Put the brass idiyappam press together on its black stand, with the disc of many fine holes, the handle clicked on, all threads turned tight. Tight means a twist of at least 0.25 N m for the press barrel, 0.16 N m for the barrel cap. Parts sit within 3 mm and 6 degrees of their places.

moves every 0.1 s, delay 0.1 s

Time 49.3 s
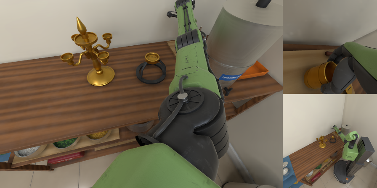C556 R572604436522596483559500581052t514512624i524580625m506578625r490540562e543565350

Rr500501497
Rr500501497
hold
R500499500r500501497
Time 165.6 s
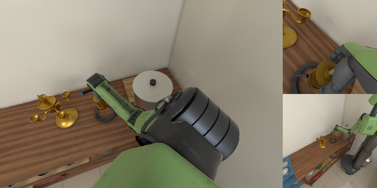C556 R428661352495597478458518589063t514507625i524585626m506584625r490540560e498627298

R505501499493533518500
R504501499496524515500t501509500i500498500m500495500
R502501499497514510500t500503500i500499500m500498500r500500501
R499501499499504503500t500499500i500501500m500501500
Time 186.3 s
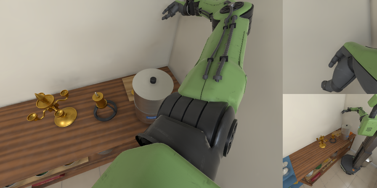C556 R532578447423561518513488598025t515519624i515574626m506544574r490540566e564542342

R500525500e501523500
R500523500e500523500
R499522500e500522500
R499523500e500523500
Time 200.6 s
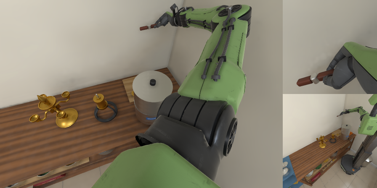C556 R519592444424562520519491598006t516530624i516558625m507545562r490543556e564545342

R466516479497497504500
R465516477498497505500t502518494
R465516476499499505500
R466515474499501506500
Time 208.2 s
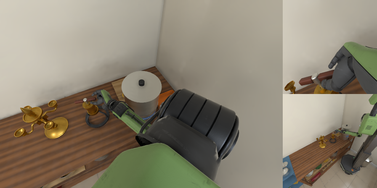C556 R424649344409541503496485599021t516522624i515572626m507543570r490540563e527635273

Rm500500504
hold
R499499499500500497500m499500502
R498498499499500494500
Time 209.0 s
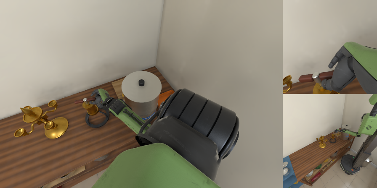C556 R423649343418558500491488599020t516522624i515572626m506543574r490540566e522635274

R491494499499495481500
R490495499499493481500
R488496499500491480500
R488497498501489481500
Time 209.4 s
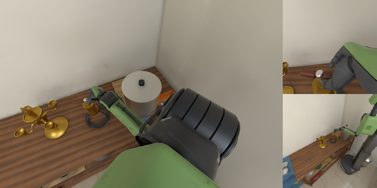C556 R419647343438578492479493597020t516522624i515572626m507543574r490540566e511634280

R488497498502487482500
R488498499502486482500
R489499499503485484500
R491500499504485486500
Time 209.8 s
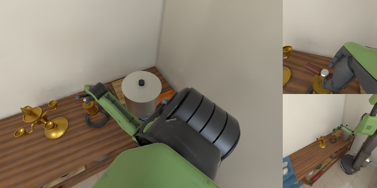C556 R415647342462591485458497591020t516522624i515572626m507543574r490540566e499631285

R493501499504487488500
R495502499503489491500t499504500i500494499
R496502499503491494500i500493499
R497501499503494496500t499504500i500494500
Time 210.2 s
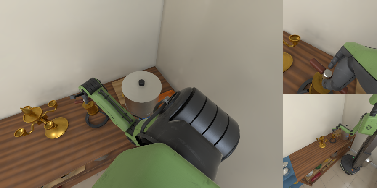C556 R414648342477596485445500583017t515524624i515569625m507543574r490540566e494629288

R499500499501497498500t500504500i500496500
R500500500500499499500t500504500i500496500
R500500500t500504500i500495500
Rt500504500i500495500
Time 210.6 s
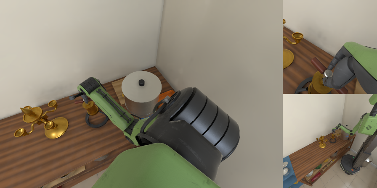C556 R413648342481597486441500581010t515529624i515563626m507543574r490540566e492628288

R500500500t501507498i501493498
Rt502522492i504479491m500500497r500500498
R499500501t504535484i507466482r500500497
Rt505538481i508464480m500500497
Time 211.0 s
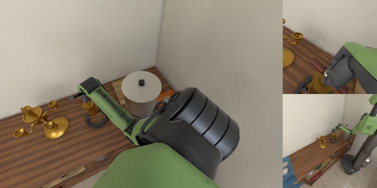C556 R413648342481597485441500581006t515531624i516560625m507543572r490540564e492628288

R499499501t505538481i507464480m500500497r500500497
Rm500500497r500500497
Rm500500497
Rt506537481i507463479m500500497r500501497
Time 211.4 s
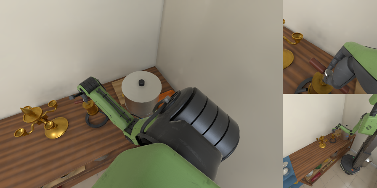C556 R413648342481597486441500581005t514532623i516561625m507543569r490540560e492628288

hold
Ri507463479m500500497r500501497
R500501500501499500500
R501503499504497501500m500500497r500501498
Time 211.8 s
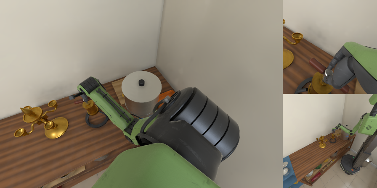C556 R413648342481597486441500580005t514532623i516561625m507544565r490542557e492628288

R501506498506494501500
R502509497505495501500
R502512498t506536482m500501499r500501500
R503516498
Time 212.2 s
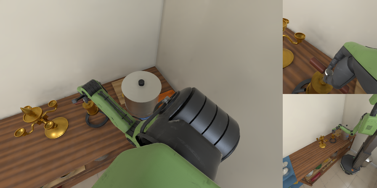C556 R413649342479597492436493577004t515533623i516561625m507544563r490543556e494630286

R503519498
R503518499
hold
hold
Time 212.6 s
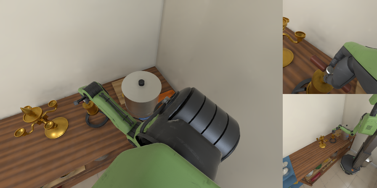C556 R413651342479597492437492577005t515533623i516561625m507545563r490543556e495630286

hold
R500505501499500499500
R499499502500500500500
R499492502
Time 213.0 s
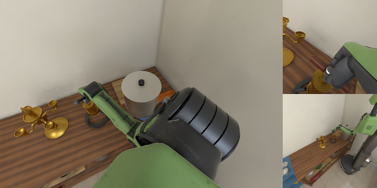C556 R413651342479597492437492577005t515533623i516561625m507545563r490543556e495630285

R499486501
R499483500
R500484500
R500490500
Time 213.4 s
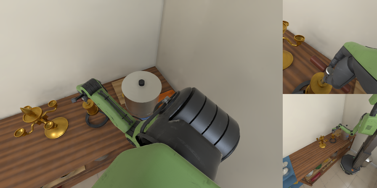C556 R413646342478597492436492577005t515533623i516561625m507545563r490543556e494629286

R500496500
hold
hold
R500505499
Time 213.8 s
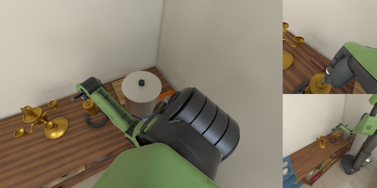C556 R413644342479597492436492577005t515533623i516561625m507545563r490543556e493629287

R500511499501499500500
R500512499t507536482
R500510499
R500509499
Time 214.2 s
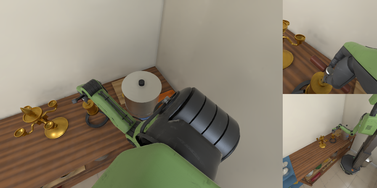C556 R413648341479597493436491576005t517533623i516561625m507545563r490543556e495630285

R500508500
hold
hold
R500500500
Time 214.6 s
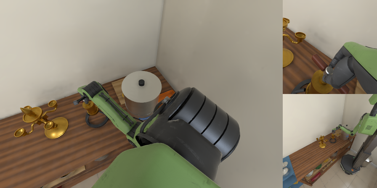C556 R413650341479597493436492576005t518533623i516561625m507545563r490543556e495630285

Rt502536482
Rt501528488i505470486
Rt500510497i501489497
Rt501499500i500501500
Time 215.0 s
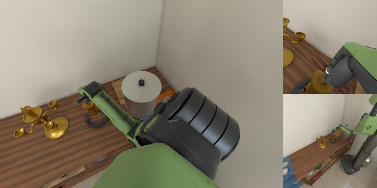C556 R413650341479597493436491576006t518532624i516561625m507545563r490543556e495630285

Rt501498500i500502500
Rt501497500i500503500
Rt500497500i500503500
Rt499493500i500506500m500499505r500498504
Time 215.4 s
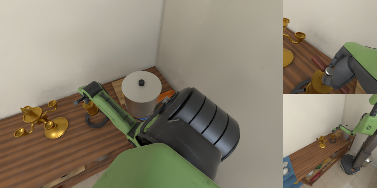C556 R413650341479597493436491576011t518529624i516565625m507545563r490543556e495630285

Rt498495501i500505500m500498507r500499505
Rt497497501m500498507r500499505
Rm499500506r500499505
Rm499501504r500499504
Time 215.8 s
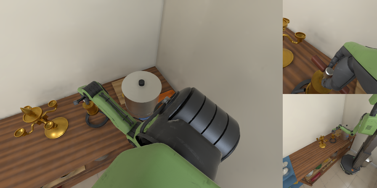C556 R413650341479597493436491576017t516524625i516570625m507542571r490541562e495630285

Ri499500500m500500502r500499504
Rm500501502
hold
R500499500
R500493500
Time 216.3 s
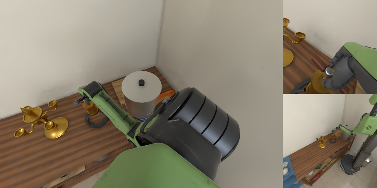C556 R413650341479597493436491576018t515524625i515570625m506544574r490540566e495630285

R499486500t500506500i500495500
R499483500498499497500
R499484501497499495500t500506500i500494500
R499491501t500505500i501494500
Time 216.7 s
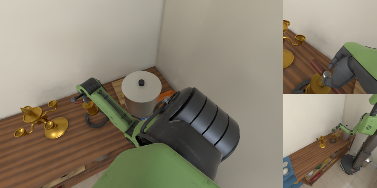C556 R413644342482598491435495576010t515529625i515566626m506544574r490540566e492628288

Rt500505500i501494500
Rt500505500i501494500
Rt499506500i500494500
Rt499506500i500494500
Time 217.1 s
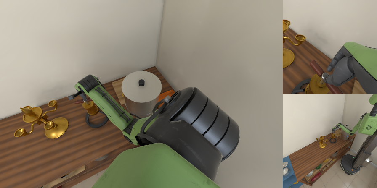C556 R413643342483598490435496576001t515535625i516558626m506544574r490540566e491628288

Rt500506500i501494500
Rt500505499i501495499
Rt501507498i501493498m500500499r500500499
Rt501511496i502489496m500500497r500500497
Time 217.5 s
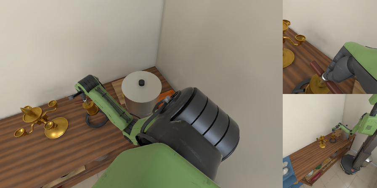C556 R413644342483598490435496576000t515541625i517553626m506544574r490540566e491628288

R500499500t501510497
Rt500504499i500496499m500500497r500500497
Rm500500497r500500497
Rm500500497
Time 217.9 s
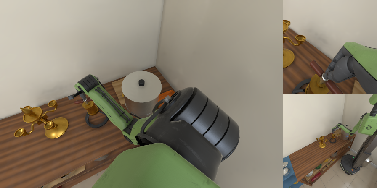C556 R413643342483598490435496576000t515542625i517553626m506544571r490540563e491628288

Rt501504498r500501498
R500501500
R500504500
R500507500i501496499
R501508499
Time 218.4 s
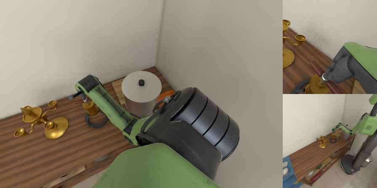C556 R413644342483598490435496576000t515541624i516552626m506544568r490541560e492628288

R501508499
R501511499t501511496i502488495r500500501
R501514499t502518492i504480490m500500499r500500499
R501517499t502520491i504478489m500500497r500501498
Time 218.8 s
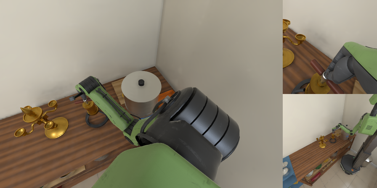C556 R413645342482598491435495576000t515543623i517552626m506544568r490541560e492628288

R502520499
R502523499t503520491m500500497r500501497
R502526499m500501498
Ri505478489m500501498
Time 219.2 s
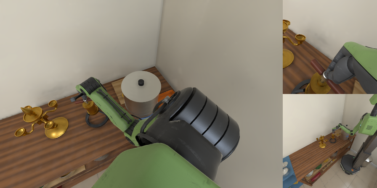C556 R413646343480598493435493576000t515544623i516552625m506544565r490543557e492629289

hold
Rt503521492i505477489m500500499
hold
hold
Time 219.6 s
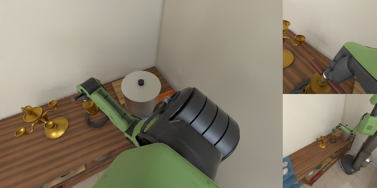C556 R413645343480598493435492576000t515544623i516553626m506545563r490543556e492629289

R500522500
R499517501
R499511502497500497500
R498505502t503519491i505476489
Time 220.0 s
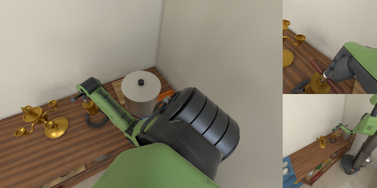C556 R413645342481598492435494576000t515545623i516553626m506545563r490543556e492629289

R498500502t502510495i503485494m500500502r500500502
R498495501t501493500i500503499m500497504r500499505
R499494500499502501500t500481501i498516500m500499509r500499505
R500496499498503501500t500481501i497517500m500501507r500499506
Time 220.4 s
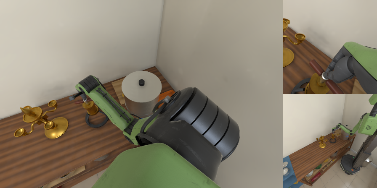C556 R414644342483598490435496576000t515542623i517553625m506544565r490542559e492628288

R501500499497504501500m500501506r500499505
R500500501497505502500m500500502r500499504
R500501501497504502500i500502500m500500502
R500501501497504502500m500500501
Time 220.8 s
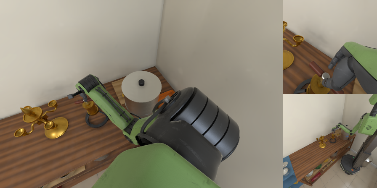C556 R413643342480597487440498580018t515524624i515569625m506544573r490541566e492628289

R501500500497504502500
R501501500498504501500
R501506500
R500511501t500504500i500495500
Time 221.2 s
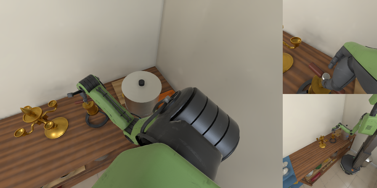C556 R413644342477596485445500583019t515523624i515570625m506544574r490540566e492628289

R500513500500501500500t500505500
R500512500t500505500i500494500
R500507499500500500500t500504500i500494500
R500502500t500499500i500494500
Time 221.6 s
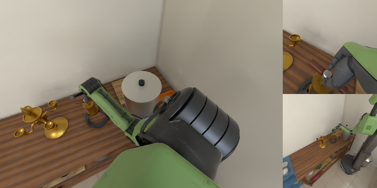C556 R414649342477596485445500584011t515528624i515565626m506544574r490540566e494629288

Ri501494500
Rt501504499i501496499
Rt501514497i502488496m500500498r500500498
Rt502522494i503481492m500500497r500500497
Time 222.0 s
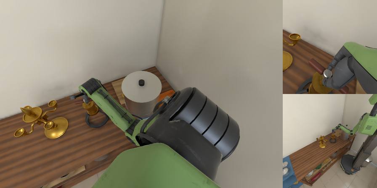C556 R414649342477596485445500584010t515527624i516560626m506544574r490540566e494629288

Rt502523493i504478491m500500497
Rt502523492i504477490m500500497r500500497
R500496500m500500497r500500497
R499492500t504521493m500500497
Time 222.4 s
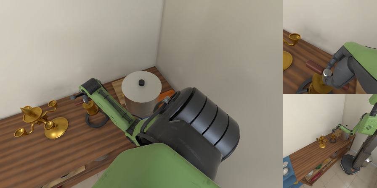C556 R414649342477596485445500584005t513532624i523559626m506544570r490541562e494629288

R499487500t507520493i497477489m500500497r500500497
R499485499
R500484499t510520493m500500497r500501497
R500486499t508522492i504479491m500500497
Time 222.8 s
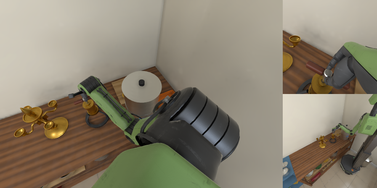C556 R414645342477596485445500584006t513530624i516559625m506544567r490541559e493628289

R500491500
Rt502523492i503479491m500501498r500501499
R500498499i499477490m500501498r500501499
hold
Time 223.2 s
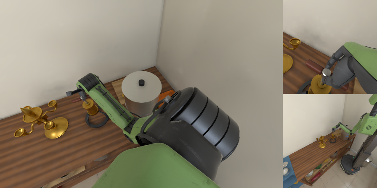C556 R414642342477596485445500584006t516530624i523559626m506545564r490542557e492628289

hold
Rt504523492i504479491r500501499
hold
hold
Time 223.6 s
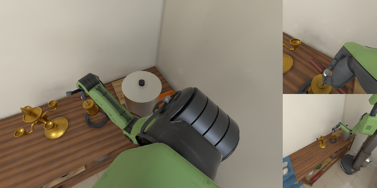C556 R414642342477596485445500584007t517530624i516559625m506545562r490543556e492628289

R499506500
R498513501
R499515500
R501513499
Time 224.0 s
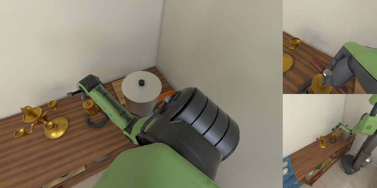C556 R413645342477596485445500584007t518530624i516559625m506545562r490543555e493628289

R501511498t502523492i504479491
R501509498t501519494i503483493
R500504499t500507498i500493498
Rt500499500i498501500
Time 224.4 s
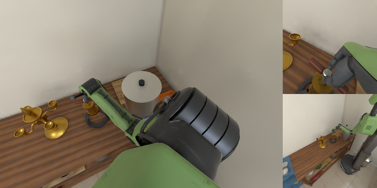C556 R413649342476596485445500584007t517530624i517559625m506545562r490543555e494629288

Rt501498500i499502500
Rt501497500i500503500
R500502500t501497500i500504500
Rt500490500i500512500m500500502r500498504
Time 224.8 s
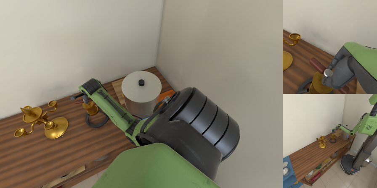C556 R413650342477596485445500584012t517526624i516562625m506545562r490543555e494629287

Rt498488500i499514500m500499507r500499505
Rt498492500m500499506r500499505
Rm500500506r500499506
Rt499500500m500500505
